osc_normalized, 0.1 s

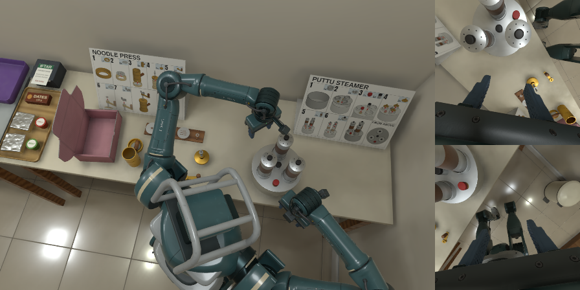R 281 -161 300, -1 1 -100, -9 -100 -1, 67. L 419 105 355, 1 0 -100, -97 25 -1, 60. Base. Camera -25 -127 1395, 27 27 -93, 70 -71 0

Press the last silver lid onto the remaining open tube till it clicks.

[0.000, 0.000, 0.000, 0.000, 0.000, 0.000, -0.23, 0.000, 0.000, 0.000, 0.000, 0.000, 0.000, -0.09, 0.000, 0.000, 0.000]
